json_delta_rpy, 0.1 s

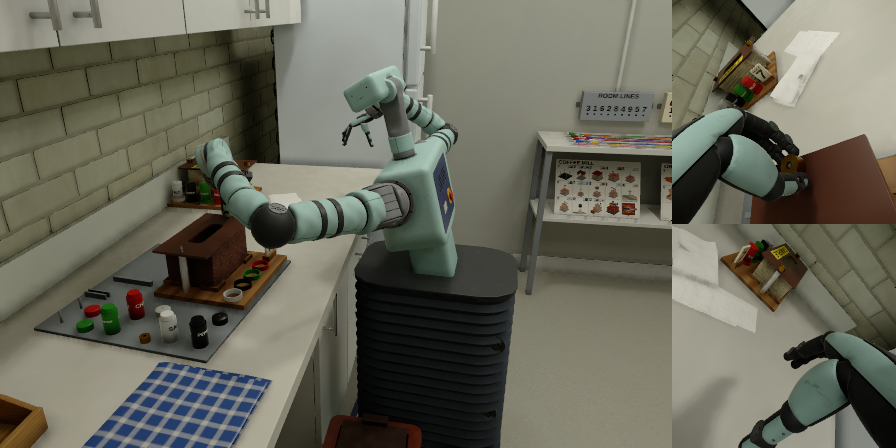R 327 -392 193, 0 0 -100, 100 0 0, 81, tips 13 -10 103, 18 89 104, 3 90 105. L 520 235 142, 0 1 -100, -45 89 1, 17, tips 14 -24 105, 21 -53 105, 4 -53 106. Base. Camera -150 1392 640, 28 -88 -38, -95 -30 -1

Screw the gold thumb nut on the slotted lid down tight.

{"left": {"position": {"x": -0.4, "y": 0.2, "z": -0.4}, "rotation": {"roll": -0.1, "pitch": 0.3, "yaw": 11.9}, "grip": 0.25}}
